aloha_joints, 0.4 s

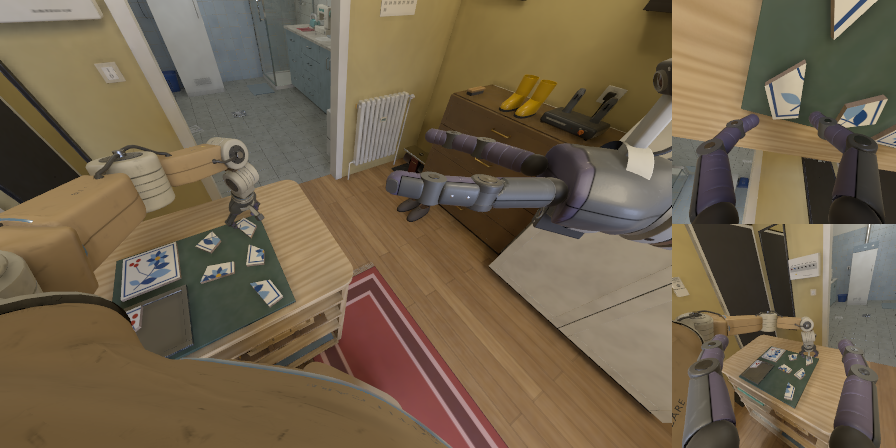R joints 66 32 -34 137 -49 -4 -155, 279 49 534, 10 99 -8, 97 -12 -20, 126, tips 0 -74 146, 0 74 147. L joints 66 43 -77 55 -74 -34 83, 443 545 62, 9 36 -93, -97 25 0, 59, tips 0 38 146, 0 -37 147. Torso joints 599. Base. Camera 73 59 648, 61 23 -76, 38 -92 2
[1.159, 0.757, -1.352, 0.952, -1.291, -0.597, 1.442, 0.47, 0.000, 0.038, 0.146, 0.000, -0.037, 0.147, 1.149, 0.564, -0.594, 2.392, -0.861, -0.070, -2.698, 1.00, 0.000, -0.074, 0.146, 0.000, 0.074, 0.147, 0.599, 0.000, 0.000, 0.000]

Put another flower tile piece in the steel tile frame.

[1.149, 0.758, -1.353, 0.951, -1.279, -0.596, 1.438, 0.47, 0.000, 0.038, 0.146, 0.000, -0.038, 0.147, 1.148, 0.565, -0.593, 2.392, -0.860, -0.070, -2.699, 1.00, 0.000, -0.074, 0.146, 0.000, 0.074, 0.147, 0.599, 0.000, 0.000, 0.000]
